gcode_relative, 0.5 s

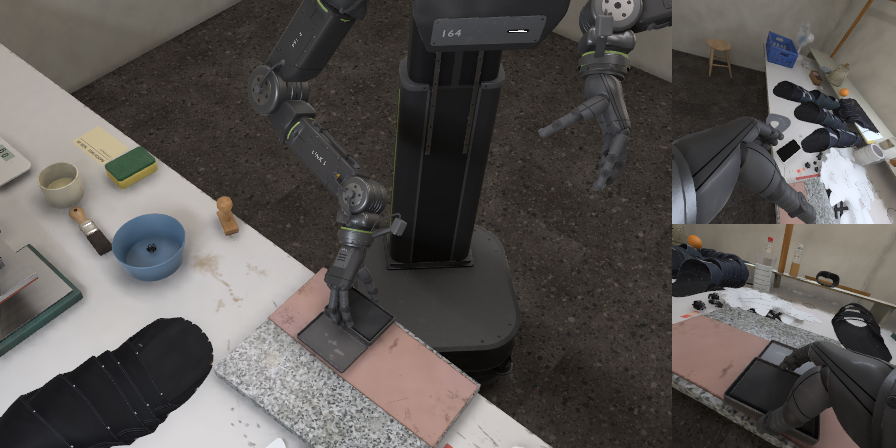R 455 -240 42, 37 27 -89, 70 -71 7, 67, tips 13 0 105, 20 75 106, 5 84 106, -8 36 47, -18 35 42. L 508 37 448, 47 -71 -52, -61 -69 39, 81, tips 13 10 103, 18 -89 104, 3 -90 105, -11 -90 102, -24 -88 86. Camera 1204 -304 1108, -67 2 -74, 4 100 -1

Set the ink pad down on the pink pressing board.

T1 G91 G1 X0.0 Y0.0 Z0.0 A0.0 B0.0 C0.0 S80.6
T1 M100 (thumb) -0.2 -10.3 -1.7
T1 M100 (index) 0.2 14.9 -2.9
T1 M100 (middle) -0.1 7.0 -0.2
T1 M100 (ring) 0.1 -1.3 4.4
T1 M100 (little) -0.4 -1.3 3.4
